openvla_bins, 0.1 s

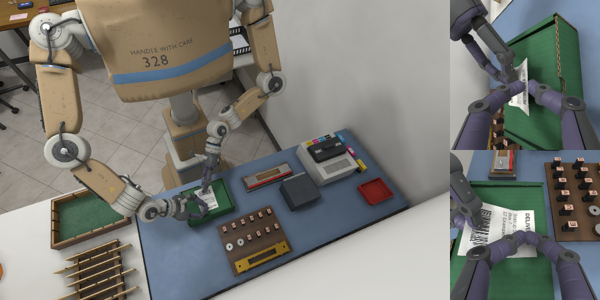R -76 216 872, 70 15 70, 32 81 -49, 0, tips 0 -5 145, 0 5 146. L -82 150 895, -23 97 10, -25 -16 96, 0, tips 0 9 146, 0 -8 146. Base. Camera 941, 0 -52 -85

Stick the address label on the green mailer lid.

128 128 128 128 128 128 0 128 128 128 128 128 128 128 128 128 132 127 129 27 128 130 128 128 128 128 128 128 128
